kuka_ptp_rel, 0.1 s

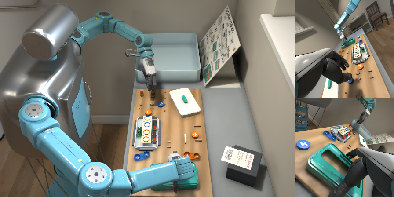R joints 87 46 -93 73 123 -65 -79, 532 -236 52, 0 0 -100, -7 100 0, 96, tips 15 -20 118, 21 114 120, 4 114 121. L joints 60 72 -60 120 105 -46 -31, 422 198 129, 0 -25 -97, -41 88 -22, 19, tips 15 -30 124, 24 -64 126, 7 -64 125. Torso joints 268. Base. Camera 513 -891 1067, -7 73 -68, 100 5 -5

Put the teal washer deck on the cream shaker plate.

R: SET_index({index_x 0.0, index_y -2.6, index_z 0.8})
R: SET_middle({middle_x 0.0, middle_y -0.9, middle_z 0.6})
L: GRIP(18.8)
